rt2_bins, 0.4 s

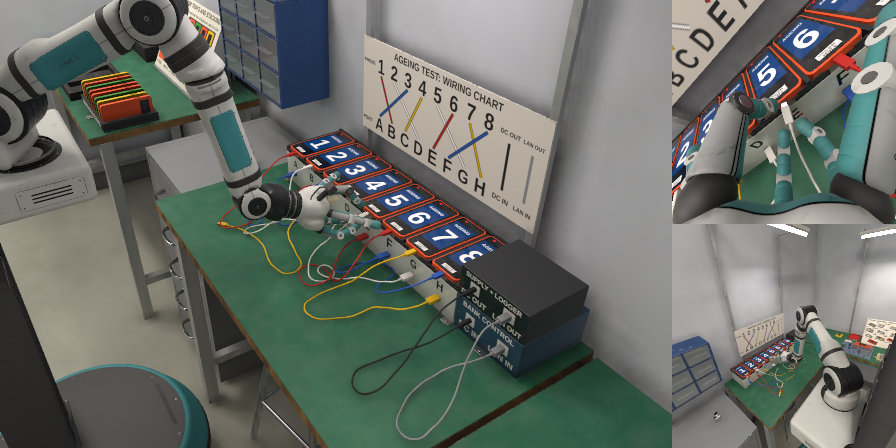R 668 -273 99, 91 -16 -37, -37 6 -93, 33, tips 0 -24 147, 113 -37 129, 15 20 147, -15 20 146, -113 -37 129. Base. Camera 35 -1236 861, 43 71 -57, 85 -52 -1

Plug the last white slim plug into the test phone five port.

0 127 128 126 128 128 128 212 128 131 127 127 129 129 126 126 127 129 126 127 129 129 130 128 128 128
